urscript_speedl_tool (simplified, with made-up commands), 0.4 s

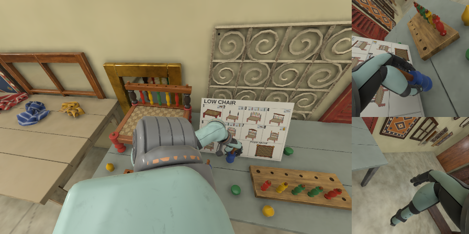R 532 313 -215, -1 100 0, 99 1 15, 81, tips 13 -10 103, 18 89 104, 3 90 105. L 220 613 371, -1 100 1, -100 -1 -9, 30, tips 13 -17 104, 20 -60 105, 5 -60 105. Base. Head 81 43. Camera 712, -5 69 72, 100 7 0

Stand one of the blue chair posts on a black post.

right: speedl(in_tool([0.001, 0.000, 0.000, 0.00, 0.00, 0.00]), a=5)
right: rq_move(0)
right: set_thumb([0.000, 0.000, 0.000])
right: set_index([0.000, 0.000, 0.000])
right: set_middle([0.000, 0.000, 0.000])
left: speedl(in_tool([-0.059, 0.147, -0.170, 0.01, 0.01, 0.06]), a=5)
left: rq_move(206)
left: set_thumb([0.000, 0.000, 0.000])
left: set_index([0.000, 0.000, 0.000])
left: set_middle([0.000, 0.000, 0.000])
set_base([0.000, 0.000, 0.000])
set_head([0.00, 0.00])
